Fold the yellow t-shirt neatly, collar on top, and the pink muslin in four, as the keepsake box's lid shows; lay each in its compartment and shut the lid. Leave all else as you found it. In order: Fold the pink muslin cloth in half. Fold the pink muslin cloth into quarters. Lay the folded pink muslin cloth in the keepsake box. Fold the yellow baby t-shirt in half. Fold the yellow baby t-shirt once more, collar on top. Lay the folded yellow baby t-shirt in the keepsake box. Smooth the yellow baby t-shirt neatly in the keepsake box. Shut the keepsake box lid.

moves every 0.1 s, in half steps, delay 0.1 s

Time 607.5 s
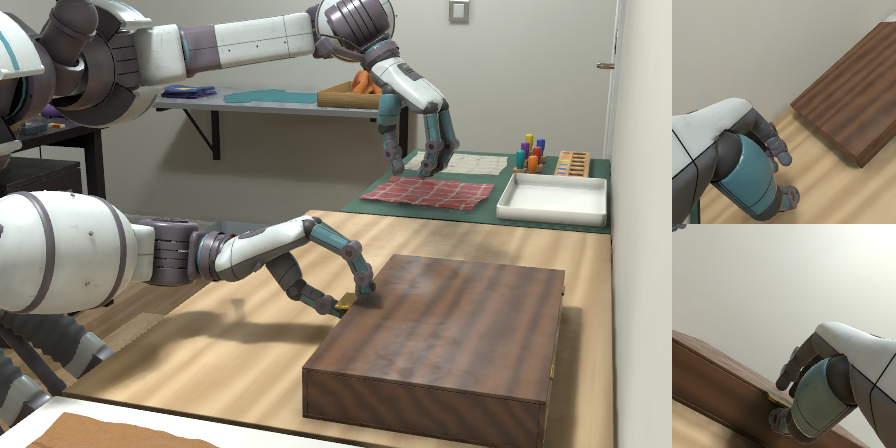C516 R505592495577560476557420482026t521535653i530581654m506581655e369553433 L529565568500600500416500554028t522466653i530418654m505418654e500518699

hold
hold
R491500503t500497500i500504500m500504500 Lt500504500i500496500m500496500
R481500507t500493500i500508500m500507500 L500498500t500508500i500492500m500493500
R473500508499500503500t500490500i500510500m500510500 L501496502t500511500i500489500m500490500
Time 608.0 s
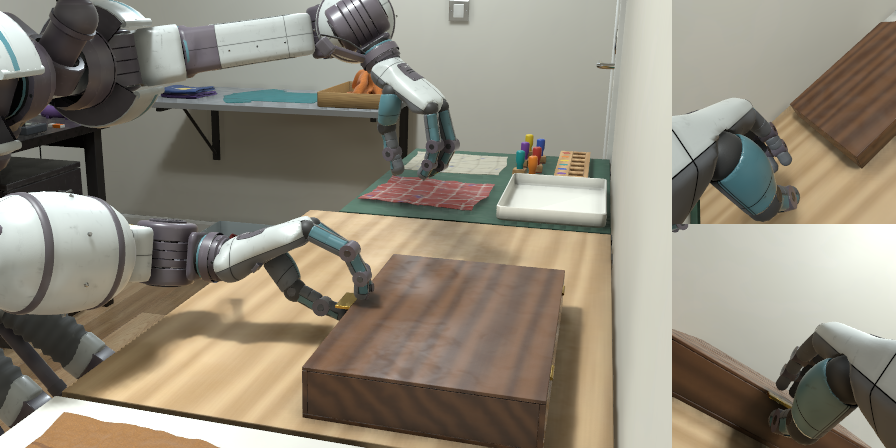C516 R504592495576560476557420482029t521533653i530583654m506583655e368553433 L529565568499600500416500554031t522468653i530416654m505416654e500518699

R470498507500500504500t500489500i500511500m500511500 Lt500511500i500489500m500489500
R472492506502498506500t500488500i500511500m500511500 L500496504499500498500t500511500i500489500m500489500
R479486501503500508500t500488500i500511500m500511500 L500494504499500496500t500512500i500489500m500489500
R483472495503500509500t500488500i500511500m500511500 L500492506499500496500t500512500i500489500m500489500
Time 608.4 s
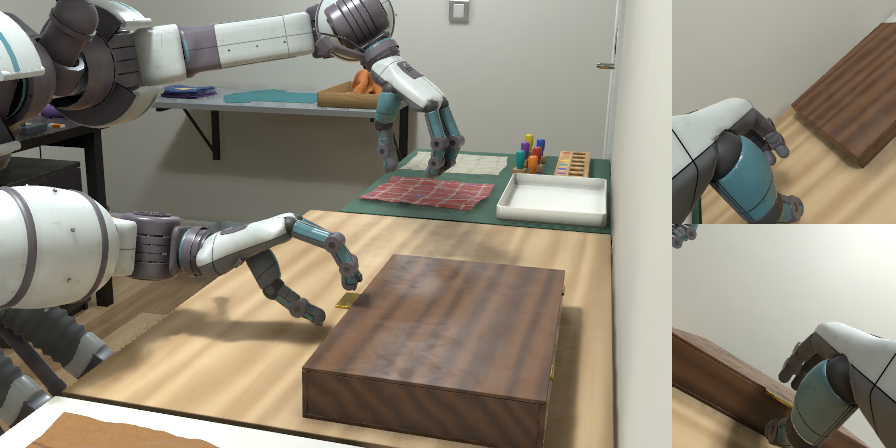C516 R497590497574563477560422482060t521518653i530598654m506598655e363551432 L530564569501600499416501554062t522483653i530401654m505401654e499518700

R487460488502500512500t500489500i500511500m500511500 L500492506499500496500t500512500i500489500m500488500
R490456484502498512500t500489500i500512500m500512500 L499490509498500494500t500510500i500490500m500489500
R492458484503498509500t500492500 L499490509498498494500t500507500i500493500
R496460482503498509500 L500490511497498497500
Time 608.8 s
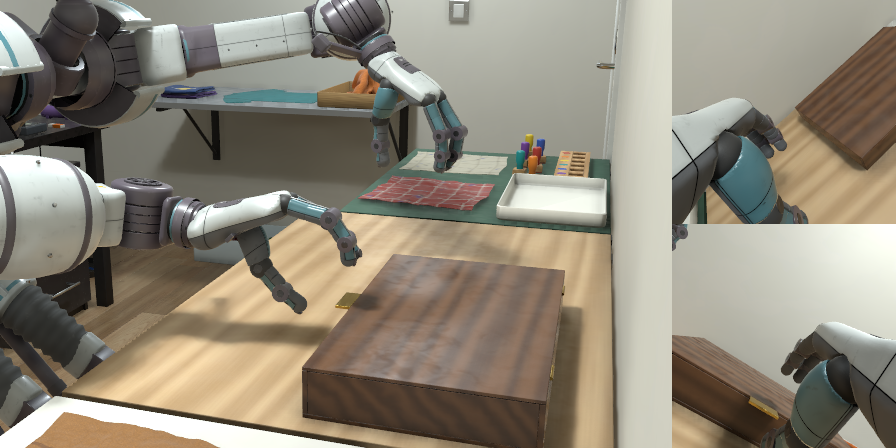C516 R495583494570569479566427481084t521506653i530611654m506610655e359547431 L530563570504600498416504553086t521495653i530389655m505388654e499518701

R495464481503498509500 L500490513497500497500
R497462480503498509500 L501490515496500495500
R495464476502498510500 L501490515
R495462476501496508500 L501488515499498496500
